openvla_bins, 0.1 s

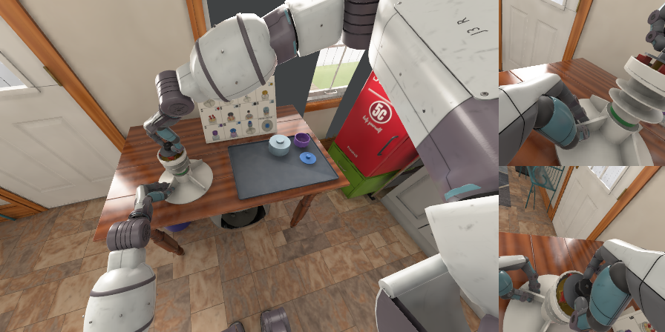R -295 -68 617, 2 62 78, -88 -36 30, 23, tips 24 28 133, 25 88 135, 9 54 93. L -343 94 705, 41 -17 90, 86 40 -31, 0, tips 21 -45 153, 29 -65 154, 6 -65 154. Base. Head -17 51. Camera 1402, 0 -63 -78

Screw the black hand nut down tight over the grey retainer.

128 127 128 128 116 115 49 128 128 128 128 128 128 128 128 128 128 128 128 128 128 128 0 128 128 128 128 128 128 128 128 128 128 128 128 128 128
